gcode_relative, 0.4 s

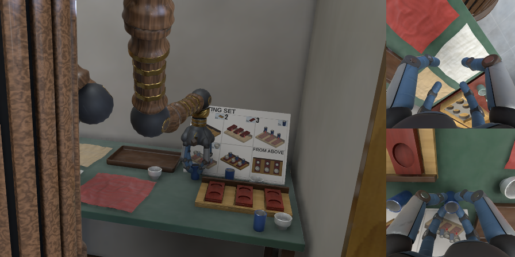R 713 -154 51, 1 0 -100, 56 83 0, 33, tips 0 -24 179, 26 0 179, 0 29 179, -25 1 179. L 449 302 199, 0 -1 -100, -98 -18 0, 79, tips 0 50 179, 49 0 179, 0 -49 179, -49 0 179. Base. Camera -587 -576 617, 91 31 -28, 34 -94 6

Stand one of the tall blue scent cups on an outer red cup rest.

T1 G91 G1 X-0.2 Y-0.8 Z2.9 A0.0 B0.0 C0.0 S18.1
T2 G91 G1 X0.0 Y0.0 Z0.0 A0.0 B0.0 C0.0 S79.4
